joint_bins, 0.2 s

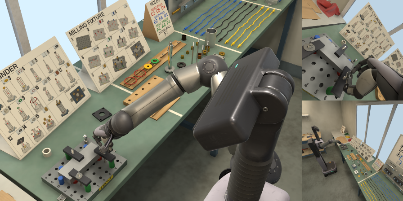R joints 127 33 41 107 -109 -48 89, 552 -108 938, 0 -1 -100, 99 -14 0, 8, tips 14 24 91, 15 52 92, 5 36 55, -9 35 49. Torso joints 753. Base. Camera -36 445 1819, 44 -62 -65, -82 -57 -1

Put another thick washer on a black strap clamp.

128 125 127 128 125 125 130 0 128 128 128 128 128 128 128 128 128 128 128 128 128 128 128 128
